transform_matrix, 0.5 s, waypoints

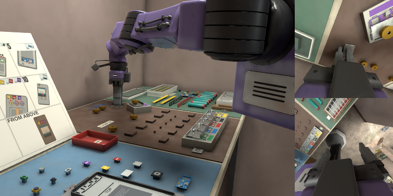R 338 -257 308, 0 0 -100, 0 -100 0, 94. L 682 172 18, 0 0 -100, -80 60 0, 13. Base. Camera -241 587 252, 84 -50 -21, -50 -86 3
right matrix: 1.000 0.002 0.002 0.338 0.002 -1.000 0.001 -0.257 0.002 -0.001 -1.000 0.308; gripper: 0.094
left matrix: -0.603 -0.798 -0.003 0.682 -0.798 0.603 -0.001 0.172 0.002 0.001 -1.000 0.018; gripper: 0.013
base: 0.000 0.000 0.000

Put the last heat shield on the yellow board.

right matrix: 1.000 0.001 0.002 0.338 0.001 -1.000 0.001 -0.257 0.002 -0.001 -1.000 0.308
left matrix: -0.604 -0.797 -0.003 0.681 -0.797 0.604 -0.001 0.171 0.003 0.001 -1.000 0.015; gripper: 0.000
